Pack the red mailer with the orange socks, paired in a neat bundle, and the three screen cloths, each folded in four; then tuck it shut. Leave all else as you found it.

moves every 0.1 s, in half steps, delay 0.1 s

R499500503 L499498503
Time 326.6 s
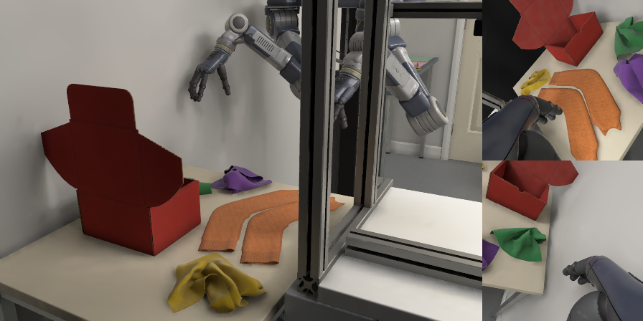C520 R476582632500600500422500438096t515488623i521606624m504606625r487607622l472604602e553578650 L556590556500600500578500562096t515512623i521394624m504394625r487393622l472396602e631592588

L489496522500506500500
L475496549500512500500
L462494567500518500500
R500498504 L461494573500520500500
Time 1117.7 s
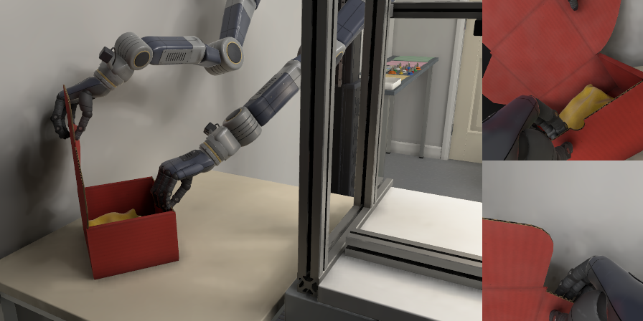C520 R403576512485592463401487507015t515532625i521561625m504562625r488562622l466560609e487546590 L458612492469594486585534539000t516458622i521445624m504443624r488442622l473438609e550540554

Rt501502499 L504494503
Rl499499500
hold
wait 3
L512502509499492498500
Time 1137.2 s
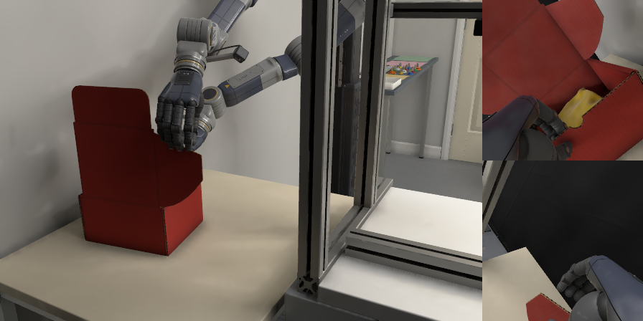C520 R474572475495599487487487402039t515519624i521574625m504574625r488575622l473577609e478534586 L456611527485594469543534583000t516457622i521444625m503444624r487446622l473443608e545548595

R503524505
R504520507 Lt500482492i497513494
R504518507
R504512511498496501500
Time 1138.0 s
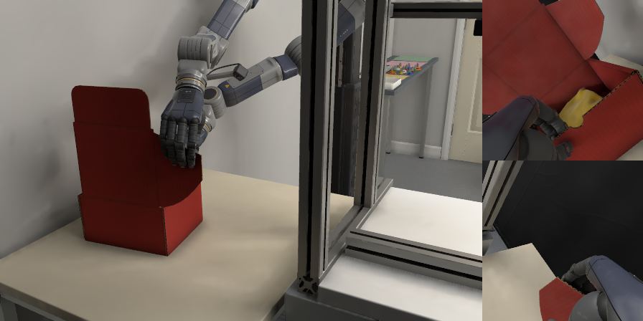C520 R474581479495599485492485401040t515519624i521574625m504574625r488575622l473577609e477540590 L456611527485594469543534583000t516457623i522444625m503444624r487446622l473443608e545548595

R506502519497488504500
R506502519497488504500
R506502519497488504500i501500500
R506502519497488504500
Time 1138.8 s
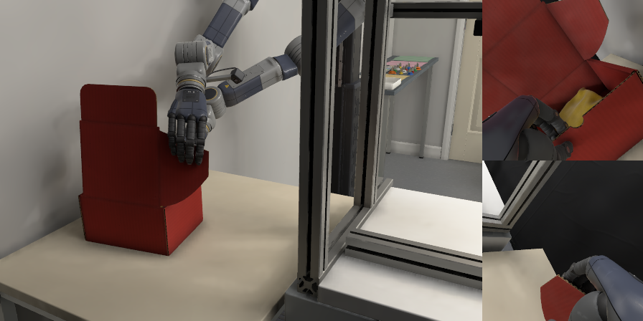C520 R476582486493598480511480403041t515519624i522576625m504574625r488575622l473577609e473546599 L456612527485594469543534584000t516457623i522444625m503444624r487446622l473443608e545548595

R502504515497486504500
R501502518497486504500i499496500
R501502518496486505500
R500504516497486506500i499495500
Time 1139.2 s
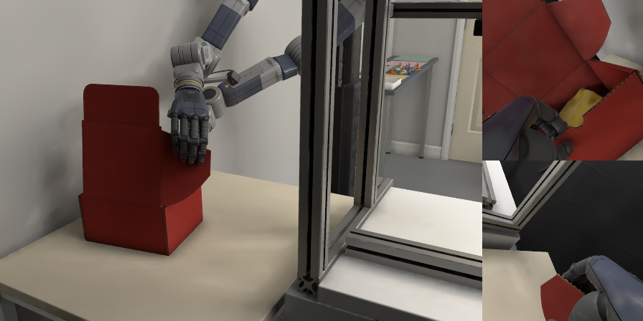C520 R475583489492597477523479405041t515519624i521576626m504574625r488575622l473577609e472548602 L456612527485594469543534584000t516457623i522444625m503444624r487446622l473443608e545548595

R502504515498486505500
R499504514498484505500
R499502514497484506500i500496499
R499502514497486506500i500496499
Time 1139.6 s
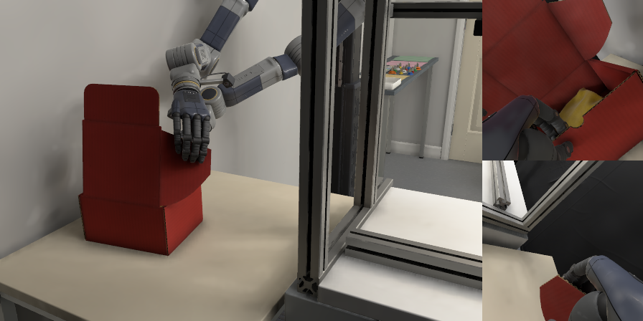C520 R475584492490596473534478409040t515519624i521575626m504574625r488575622l473577609e471550605 L456612527485594469543534584000t516457623i522444625m503444624r487446622l473443608e545548595

R498502513498486505500
R498502513498484505500
R496502514497484506500
R496502514497484506500
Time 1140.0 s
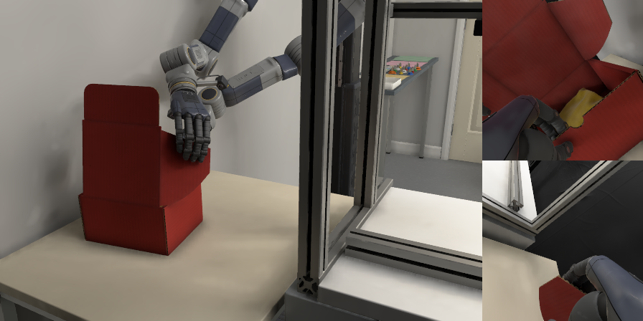C520 R474584494489595470545478414039t515519624i521573625m504574625r488575622l473577609e470550608 L456612527485594469543534584000t516457623i522444625m503444624r487446622l473443608e545548595

R498502513499486507500
R495500512499486507500 Lt498482492i498516493m501503499r500501500
R494500510498486508500i501498500
R493500508498486508500
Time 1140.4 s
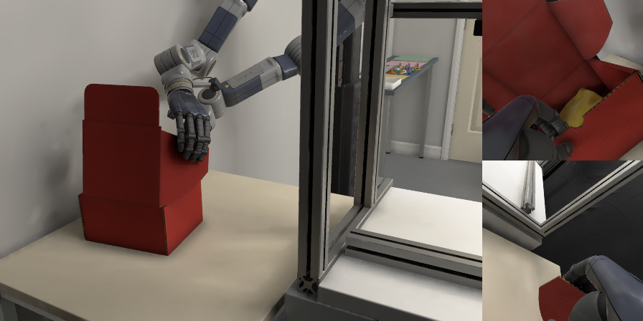C520 R472585497488594467556479420039t515519624i521573625m504574625r488575622l473577609e469550609 L456612527485594469543534584000t516458623i523444625m504445624r487446623l473443608e545548595

R494500510499486507500 Ll502500500
R494498510498486505500 Ll500500501
R493498508497486506500
R492498509498486508500
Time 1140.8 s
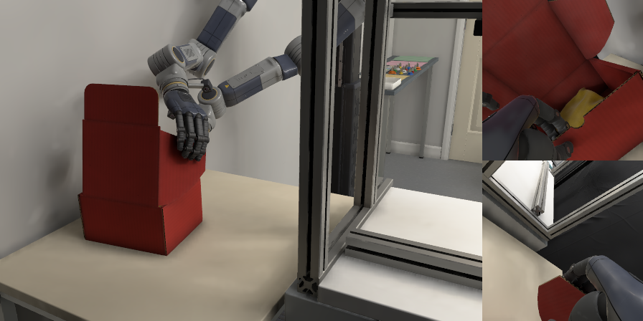C520 R470585498487593465565481426040t515519624i522574626m504574625r488575622l473577609e467550610 L456612527485594469543534584000t516458623i524445625m504445624r487446623l474442609e545548595

R492498509498488508500i499498499
R493498508498488508500 Ll500502499
R493498508499486507500 Lm500502499l502502499
R492496507499486510500i500499500
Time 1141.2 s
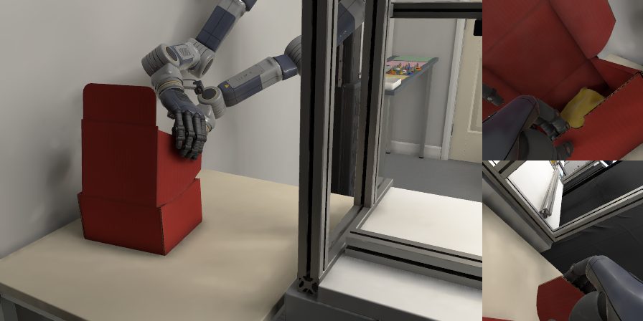C520 R468585500485591461573484434040t515519624i521574625m504574625r488575622l473577609e466549610 L456611527485594469543534584000t516458623i524445625m504445624r487446623l473443609e545548595

R492496507499486510500e486486496
R492498507498486508500 Li496516492l501500500
R490496506498488508500i500498500
R492496507499488507500
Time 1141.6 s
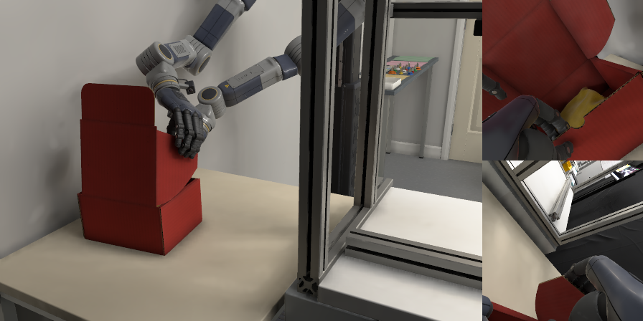C520 R466584501484589458581488442040t515519624i521575625m504574625r488575622l473577609e464547610 L456611527485594469543534584000t516458623i523445625m504445624r487446623l474442609e545548595

R492496507499488507500i500497500
R496498505498492505500
hold
hold
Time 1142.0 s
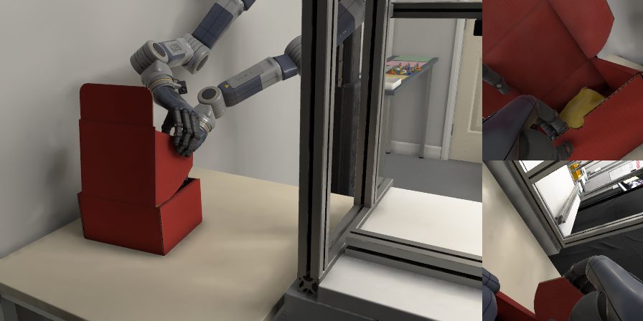C520 R464584502483588456585491449040t515519624i521575625m504574625r488575622l473577609e463546610 L456612527485594469543534583000t516458623i522445625m504445624r487446623l474442609e545548595

R497496504500496504500 Li498517492r501502499l499500500
R493494504500490509500
R490494503499488510500
R491496505499488510500 Lr500503499l501501499
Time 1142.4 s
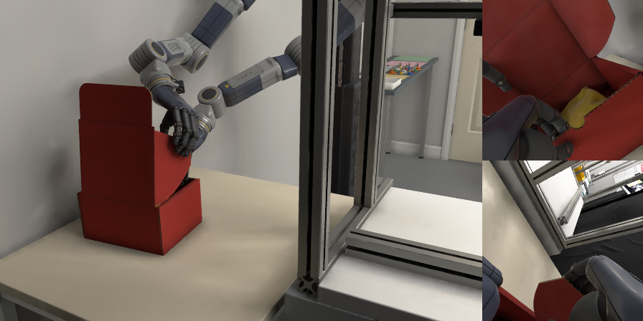C520 R462584502481588455588494452040t515519624i521574625m504574625r488575622l473577609e462545609 L456611527485594469543534583000t516458623i525446625m504445624r487445623l473441609e545548595

R491494505500488509500
R491494505500488509500
R491494505499488510500 Ll499500500
R490494506499490510500
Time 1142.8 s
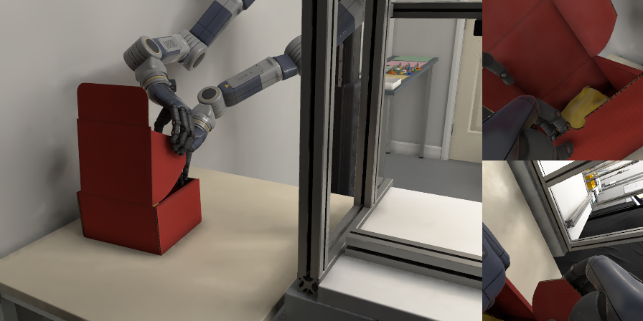C520 R460583502480586453592500460040t515519624i521574625m504574625r488575622l473577609e461543608 L456611527485594469543534584000t517458623i525446624m504445624r487445623l474441609e545548595

R489494504499490510500
R490494503500488509500
R490492503500488509500i501498500 Li494517492l501501500
R489492501500488509500
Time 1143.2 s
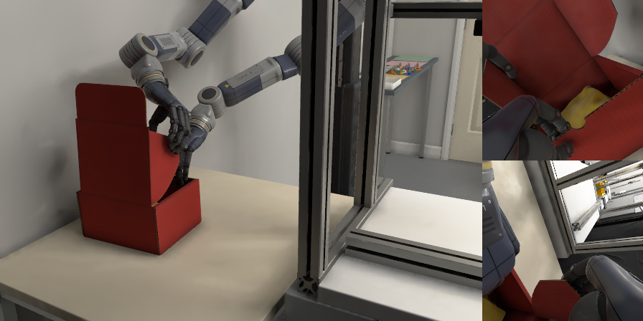C520 R457582503478584451595506468040t515519624i521574625m504574625r488575622l473577609e460541607 L456611527485594469543534584000t516458623i525446624m504445624r487445623l473440609e545548595

R489494501500488509500
R491492500500490509500
R491492500500490509500 Lr501505498
R491492500500488509500
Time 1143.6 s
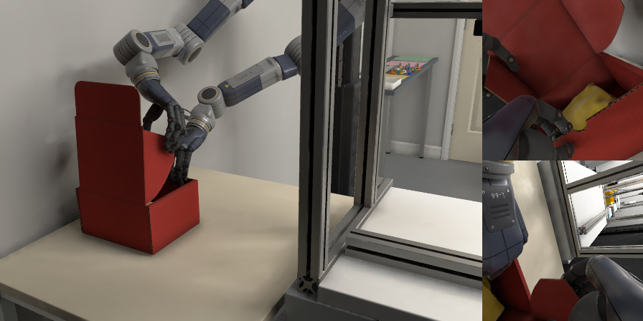C520 R454581503477583449596512476040t515519624i522574626m504574625r488575622l473577609e459538605 L456611527485594469543534584000t517460623i527448624m504445624r487445623l474440609e545548595

R489494501501488511500i499497499
R488494500501488511500
R490494499500488509500i499498499
R490492499500490509500
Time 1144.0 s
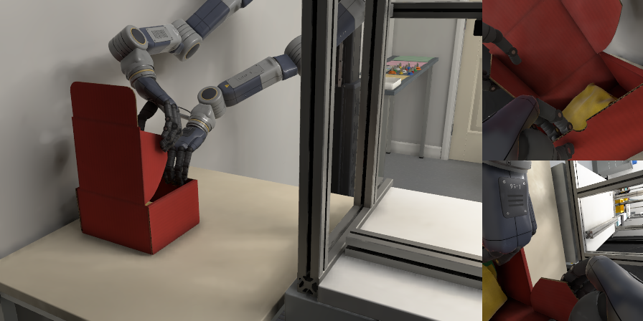C520 R451580502475582448597520485039t515519624i521573625m504574625r488575622l473577609e458535603 L456611527485594469543534584000t517460623i527448624m504445624r487445623l474440609e545548595

R490492499501490511500
R491494500501488511500
R491494500500488509500
R490494499500490509500i501500500r500497500l500497500
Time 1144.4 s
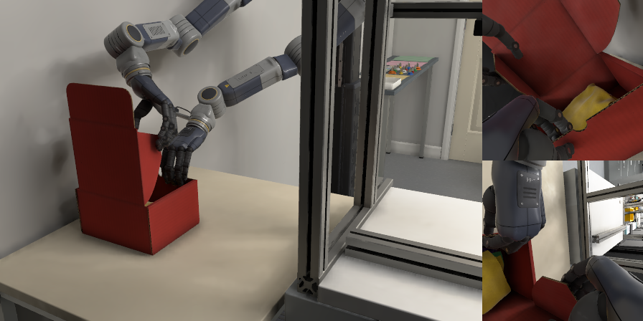C520 R448579502474580446596527494040t515519624i521574625m504574625r488575622l473577609e458532601 L456611527485594470543534583000t517460623i527448624m504445624r487445623l474440609e545548595

R492494498500490509500t500507499i500497500m500499500r500495500l500494500 Lt497479491r501506497
R493494499500492509500t501514497i500493499m500497499
R493496499500492509500t501521495i500489498m500495499
R493498499500492509500t501515496
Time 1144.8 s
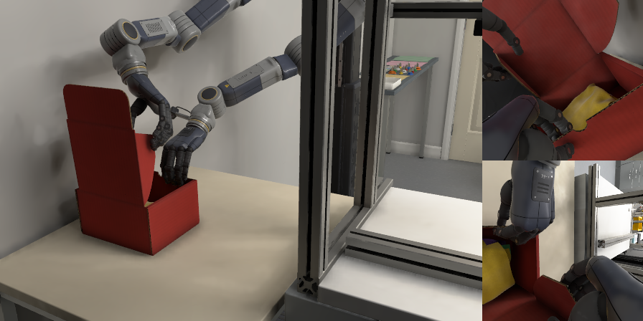C520 R445578501473578444595533501033t515526623i521573625m504573625r488571622l473572609e458529598 L456611527485594470543534583000t517460624i527448624m504445624r487445623l474440609e545548595

R493496499499492507500t501510497i500493498
R493496499499492507500i500495499m500499500
R495496498499492507500t498484505i500503502m500500501
R495496496500494509500
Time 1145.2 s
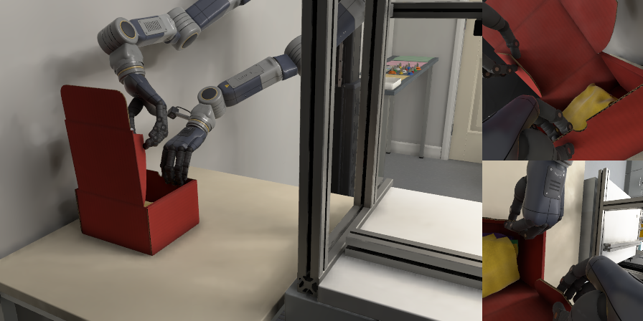C520 R443578500473577442592538506011t517542619i521566623m504569624r488570622l473572609e458527597 L456611527485594470543534583000t517460624i527448624m504445624r487445623l474440609e545548595

R495496496500494509500i500504502m500500501 Lt498478490m500503499r501507497
R494496497500492509500t500495501i500502501
R494496497500492509500
R495496496499492507500i500499500
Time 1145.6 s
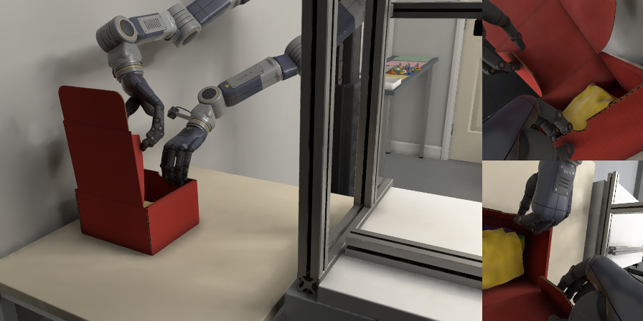C520 R441577499471575441589543512030t515525624i521571626m504569625r488570622l473572609e459525594 L456611527485594470543534583000t517460624i527448624m504445624r487445623l474440609e545548595

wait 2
Ri500498499
Ri500497499
R504498503t500499500i500498499m500501500r500501500l500501500
R508500507500508496500
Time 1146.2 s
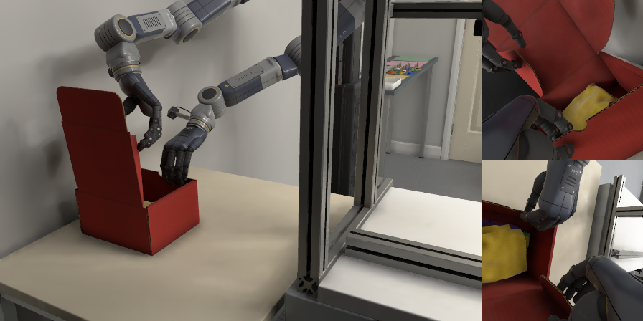C520 R440577498471574440588546515030t515525624i521571626m504569625r488570622l473571609e459523593 L456611527485594470543534583000t517460624i527448624m504445624r487445623l474440609e545548595

R513500511500518488500t500498500m500502500l500502500
R515500514498524485500i500499500r500501500
R517500513498524485500t500498500i500500499r500502500l500502500 Lr502508497l500501500
R516502512498522485500m500501500e493516520
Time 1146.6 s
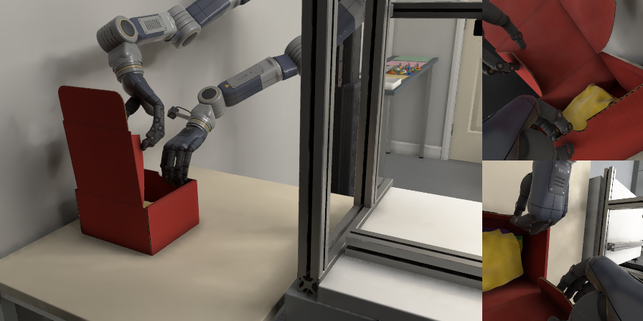C520 R442577500470576443592540504033t515523624i521571625m504571625r488571622l473573609e458527597 L456611527485594470543534583000t517460624i527448624m504445624r487445623l474440609e545548595

R515502510499520487500t500498500i500501500m500502500l500502500
R517504509499518487500
R518504508498518488500t500498500i500502500r500501500
R519504505498518488500i500501500
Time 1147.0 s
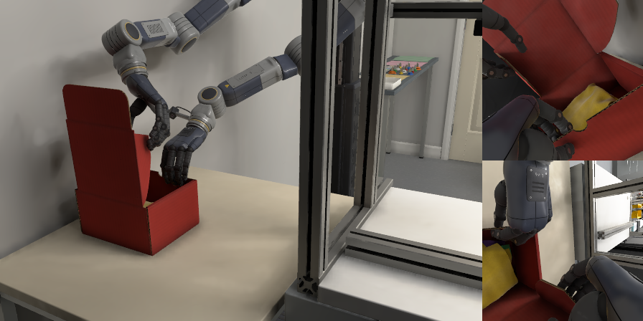C520 R445578502470579447595529490036t515521624i521573625m504573625r488573622l473575609e457531601 L456611527485594469543534583000t517460624i527448624m504445624r488445623l474440610e545548595

R521504504498516488500t500498500i500502500m500501500r500502500l499502500
R521504504498516488500
R522504502497518486500t501498500i500502500m500502500r500502500l500502500
R525504500498520485500
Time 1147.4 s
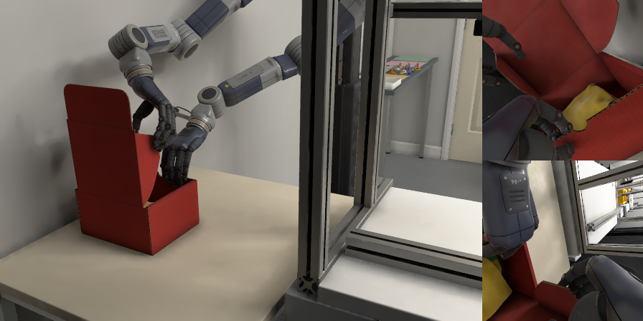C520 R448580503470581450595520476040t514519624i521575625m504574625r488575622l472577609e457536605 L456611527485594469543534583000t517460624i527448624m504445624r488445623l474440610e545548595

R526502497498522485500t500498500i500502500m500503500r500502500l500502500
R525502495498522485500t500498500
R525500495497522483500t500498500i500502500m500502500r500502500l500502500
R527496494498522485500i500501500
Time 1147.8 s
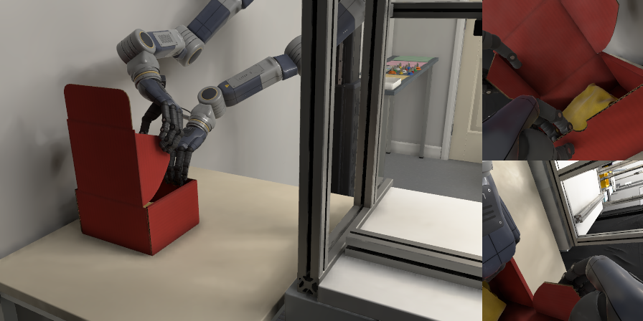C520 R453581502472584453592508461045t515517624i521578625m504577625r488577622l473579609e459540607 L456611527485594469543534583000t517460624i527448624m504445624r488445623l474440610e545548595

R524492493499520487500t500498500m500501500r500502500l500502500
R523490492498518488500m500501500 Lt498477489
R524488493498518488500t500498500i500501500m500502500r500502500l500502500
R522484494500520488500l500501500
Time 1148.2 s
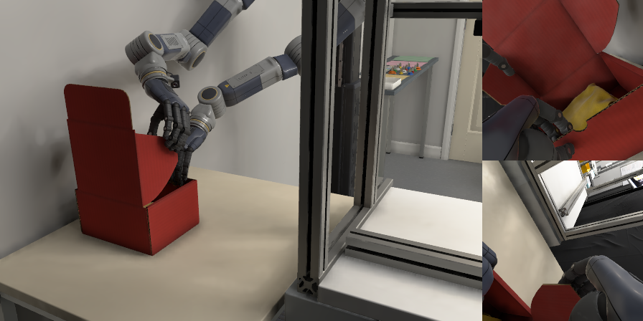C520 R458580501475586456585498447048t515516624i521579625m504578625r488578622l473581609e461544609 L456611527485594469543534583000t517460623i527448624m504445624r488445623l474440610e545548595

R519480496500520488500r500502500l500501500
R517474497500520488500t500499500e496500505
R516468500500522488500t500498500i500501500m500501500l500501500
R513462502500522488500
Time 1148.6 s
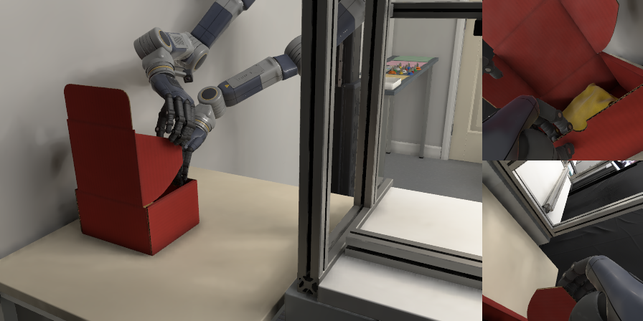C520 R462576500477589460575491435050t515514624i521580625m504579625r488580622l473582609e462545610 L456611527485594469543534583000t517460623i527448624m504445624r488445623l474440610e545548595

R513458502500522488500i500501500m500502500r500501500l500501500
R513456502500522488500i500501500l500501500
R514458504500522488500t500499500i500501500r500502500l500501500
R509460504500524488500i500501500l500501500
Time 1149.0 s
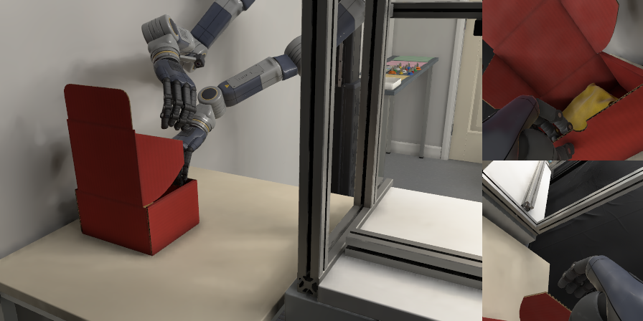C520 R464567500479591464562484423053t515513624i521581625m504581625r488581622l473583609e461545610 L456611527485594469543534583000t517460623i527448624m504445624r488445623l474440610e545548595

R505460504500524488500 Lm501503498r500508496l501501499
R500462504499524489500
R494464506499524489500
R490466506499526489500 Lt499476489m500502499l500499500
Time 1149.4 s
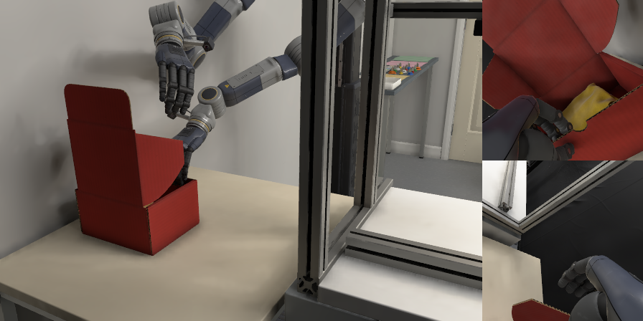C520 R464559501481593468546479413054t515512624i521581625m504581625r488583622l473584609e461545610 L456611527485594469543534583000t517460623i527449624m505446624r487446623l475440609e545548595

R485466506499526489500
R485468506500526491500
R484468504500526491500 Li492514493l498499500
R485468506498526492500
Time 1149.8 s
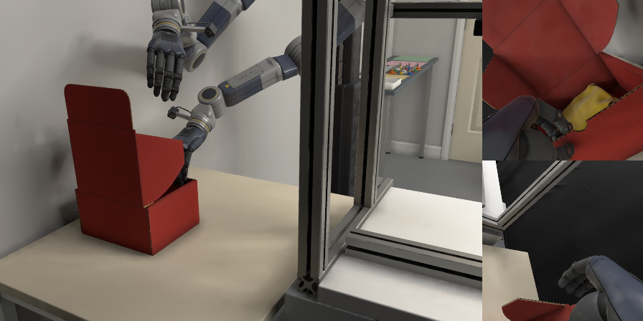C520 R461552502483594471526476407054t515512624i521581625m504581625r488583622l473584609e461544610 L456611527485594470543534583000t517460623i527449624m505446624r487446623l475439609e545548595

R485468506498524492500 Lt500477490i495513494m500502499
R485470506500524491500e493488495 Li502508497
R485470506500526491500e493486492
R484470504498526492500e497488490
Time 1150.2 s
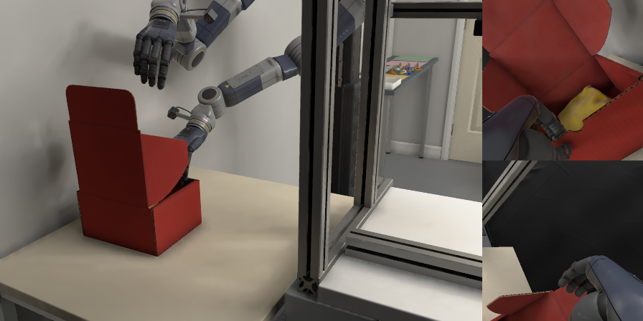C520 R457546503484595473506474404054t515512624i521581625m504581625r488583622l473584609e460543609 L456612527485594469543534583000t513459623i518446624m505445624r487445623l473438609e545548595

R484474500498526492500 Lt503479490i500512495l500501500
R479480496500526491500
R476486490498524492500 Li500514494
R473490485498524492500
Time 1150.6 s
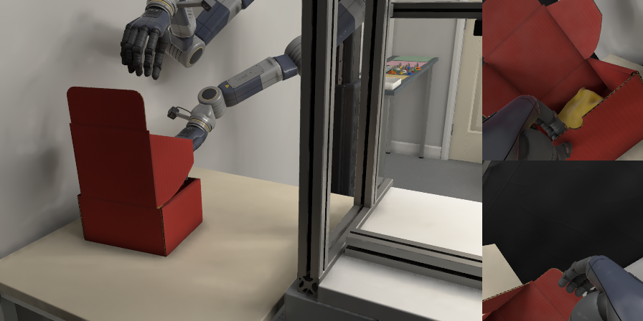C520 R452541503485596475485473405054t515512624i521581625m504581625r488583622l473584609e460540606 L456611527485594469543534583000t515457623i520445625m505444624r487447622l472439609e545548595

R472492483499524494500
R471494482499524494500
R472494483499524494500
R472492483499524494500 Lt503479490i498515493r501506497l500501500
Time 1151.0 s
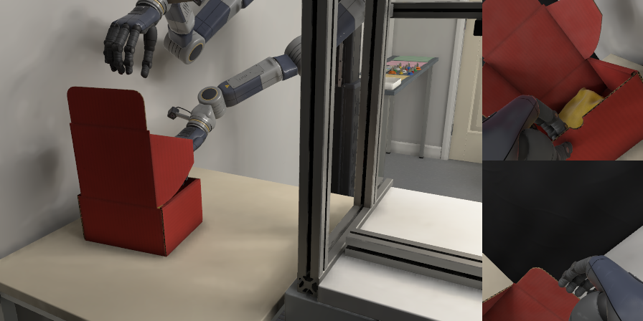C520 R445539499487596477466473410054t515512624i521581625m504581625r488583622l473584609e460537602 L456612527485594469543534583000t515458623i521445625m505445624r487447622l472439609e545548595

R475494484497522495500
R485496490498514497500
Li501513495r501505498
hold
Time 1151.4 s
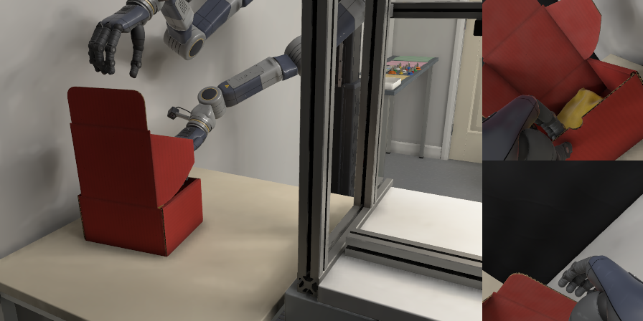C520 R440538496488597477452474416054t515512624i521581625m504581625r488583622l473584609e461534599 L456612527485594469543534583000t515457623i518445625m505445624r487447622l472440609e545548595

hold
R509500483501490502500
R514502467503482501500
R516502459502478499500
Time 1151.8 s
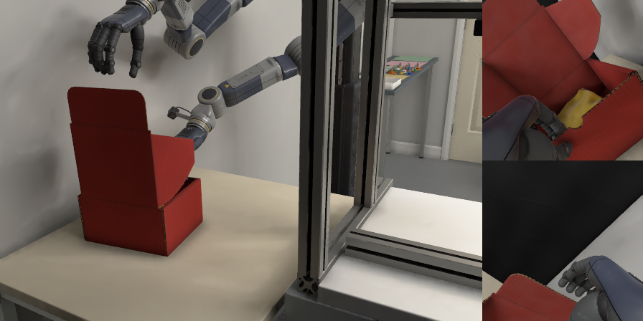C520 R440539495488597478454475415054t515512624i521581625m504581625r488583622l473584609e461533598 L456611527485594469543534583000t515457623i519444625m505445624r487447622l472440609e545548595

R516506463502478499500
R512520480
R506534494500496500500 Li501514494l500501500
R504540503
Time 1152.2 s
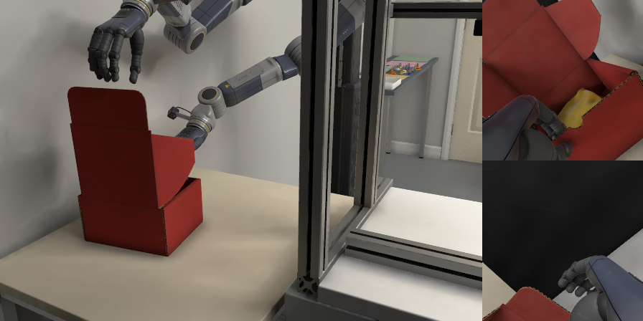C520 R443541487492597478466477409054t515512624i521581625m504581625r488583622l473584609e462530594 L456612527485594469543534583000t515457623i519444625m505445624r487447622l472440609e545548595

R505538504
R506530510 Li499516493
R510520517
R513510527e494518522
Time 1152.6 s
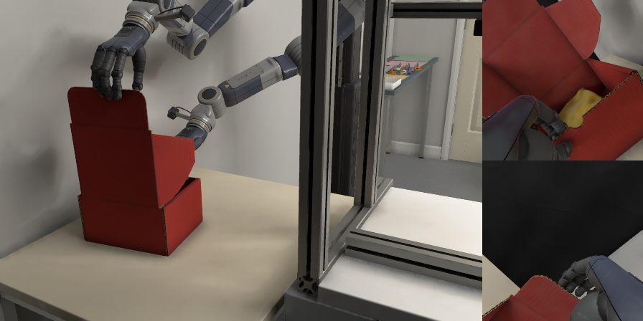C520 R443550488492597478466477409054t515512624i521581625m504581625r488583622l473584609e464534596 L456611527485594469543534583000t516457623i522445625m505445624r487447622l472441609e545548595

R515504531
R516500532500502500500
R516500532
R516502532
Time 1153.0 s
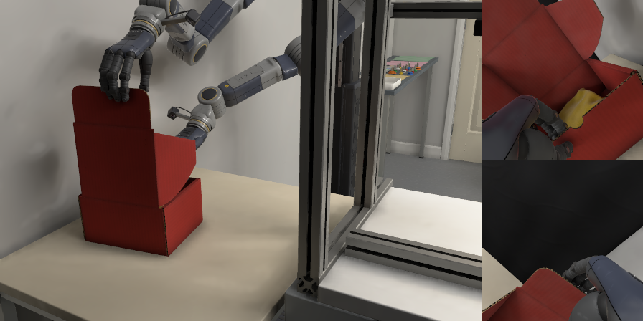C520 R445551494492597478466476409054t515512624i521582625m504582625r488583622l473584609e463539601 L456612527485594469543534583000t516458623i522445625m505445624r488447622l472441609e545548595

R516502532500500500500
R515504531498500501500
R513506527 Li498517492r501504499l500501500
R512506525
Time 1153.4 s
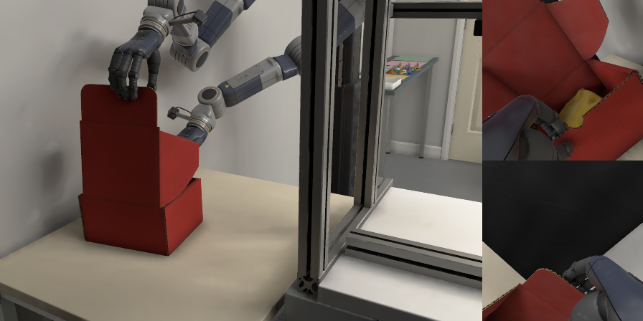C520 R448552501491597477466475409055t515512624i521582625m504582625r488583622l473584609e464544606 L456612527485594469543534583000t516458623i522445625m505445624r488447622l472441609e545548595

R514506524500500500500
R514508524 Lr500502499
R512508525498500501500m501500500
R513510523m501499500
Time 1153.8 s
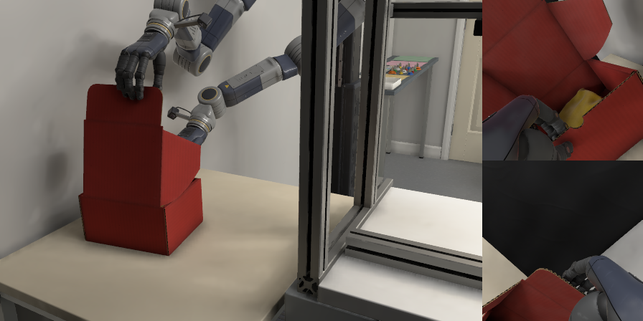C520 R450554506491597476466474410055t515512624i521582625m504583625r488583622l473584609e465548611 L456612527485594469543534583000t516458623i522445625m505445624r488447623l472442609e545548595

R511512519498500501500
R510514517498500501500r500499499
R510516517498500501500i500498500m500498500
R510518517m500497500
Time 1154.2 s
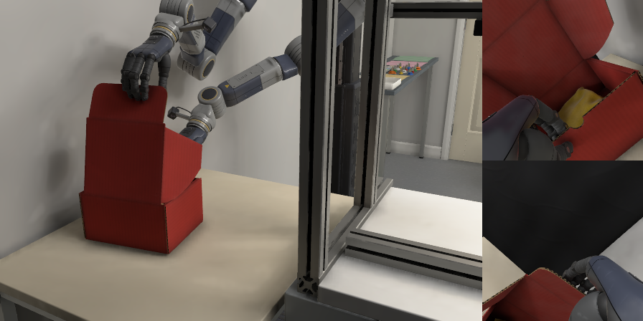C520 R451555510490596473466472410056t515512624i521583625m504583625r488583622l473584609e467552615 L456612527485594469543534584000t516458623i522445625m505445624r488447623l472442609e545548595

R510518517500500500500i500497500
R508518514498500501500r500499500
R506516510i500496501m500496500
R508516509500500500500
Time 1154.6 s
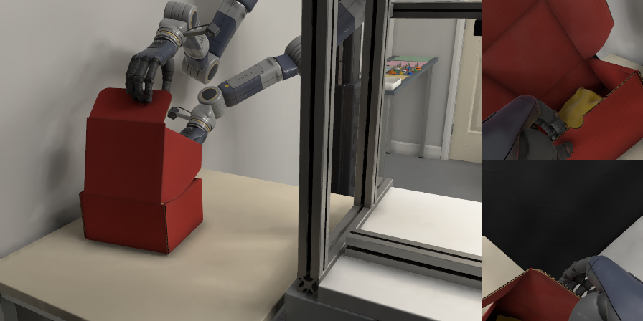C520 R452558513489595471466469411056t515512624i521583625m504584625r488583621l473584609e470556619 L456612527485594469543534584000t516458623i522445625m505445624r488447623l472442609e545548595

R507516508500500500500m499496500
R507518508498500501500
R507516508i500496499m499496499
R506516506500500500500
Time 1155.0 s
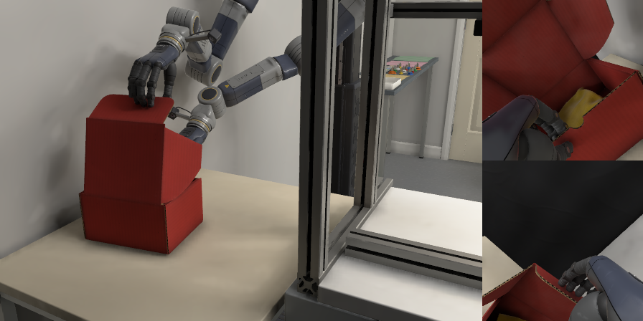C520 R453560514488594469466467412056t515512624i521582626m504583626r488582621l473584609e472559622 L456612527485594469543534584000t516458623i522445625m505445624r488447623l472442609e545548595

R504514503498500501500m500495499
R503514501e500502509
R503514501500500500500e499502507
R503514501498500501500i500499500e503504505
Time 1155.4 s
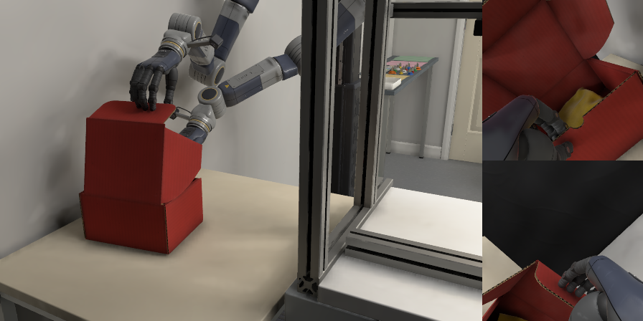C520 R453563515487594468467465412054t515512624i521580625m503582625r488582621l473584609e473560624 L456612527485594469543534584000t516458623i522445625m505445624r488447623l472442609e545548595

R503514501
Rm501496500 Lt503479491l501501500
R504506503
Ri499500500
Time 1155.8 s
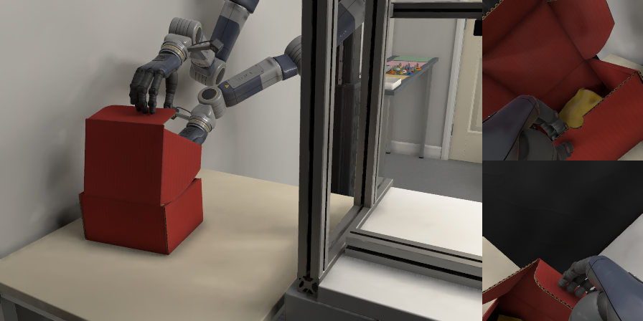C520 R453564515487593466467464413054t515512624i521580625m504582625r488582621l473584609e474561625 L456612527485594469543534584000t516458623i522445625m505445624r488447623l472442609e545548595

hold
hold
R502508499499500498500
R501512497i501500500m500495500
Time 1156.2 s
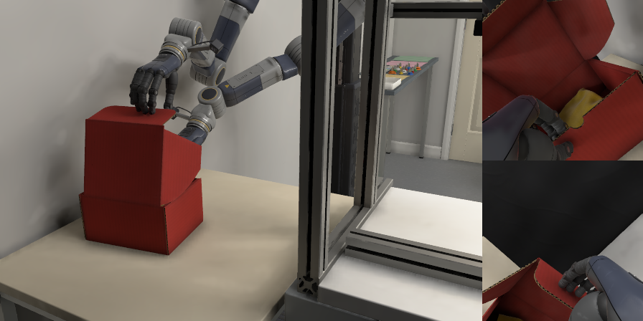C520 R453565515487593466467463413055t515512624i520581625m504582625r488582621l473584609e474561625 L456612527485594469543534584000t516458623i522445625m505445624r488447623l473443609e545548595

R501512497498500501500i501501500
R501512497
R500512496498500501500
R499512494
